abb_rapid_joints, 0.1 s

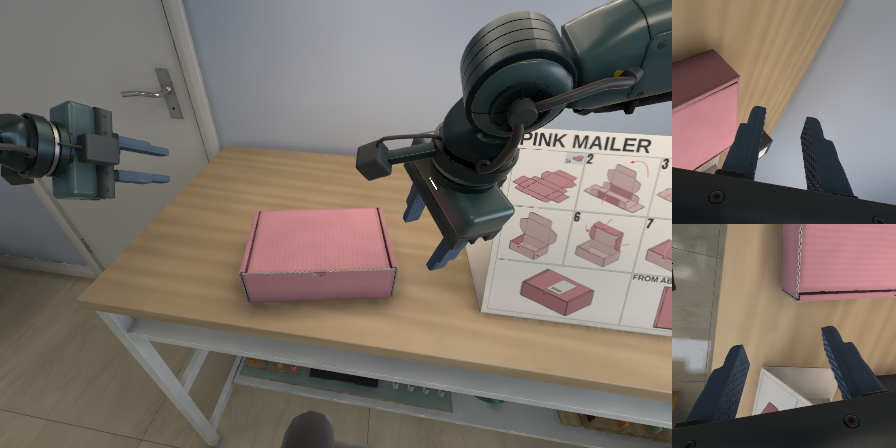R joints 139 38 -122 126 -75 66 -25, 391 -136 197, 29 2 -96, 93 22 29, 60. L joints 111 70 -108 110 -84 33 115, 552 233 220, 66 -51 -55, 64 -1 77, 30. Torso joints 379. Base. Head -4 40. Camera 114 -6 457, 76 -5 -64, -7 -100 0
T_ROB_R: MoveAbsJ [139.4,38.5,-122.4,126.3,-74.6,66.0,-25.5], vmax, fine, tool0;
T_ROB_R: g_MoveTo 60.2;
T_ROB_L: MoveAbsJ [111.2,69.6,-107.6,109.9,-84.4,33.5,115.1], vmax, fine, tool0;
T_ROB_L: g_MoveTo 30.2;
Set_torso [379.2];
Set_base [0.0,0.0,0.0];
Set_head [-4.1,40.1];

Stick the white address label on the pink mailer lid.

T_ROB_R: MoveAbsJ [143.8,49.5,-123.3,128.6,-68.9,73.9,-39.2], vmax, fine, tool0;
T_ROB_L: MoveAbsJ [111.2,69.5,-107.6,109.9,-84.6,33.4,115.3], vmax, fine, tool0;
Set_base [0.0,-0.2,0.0];
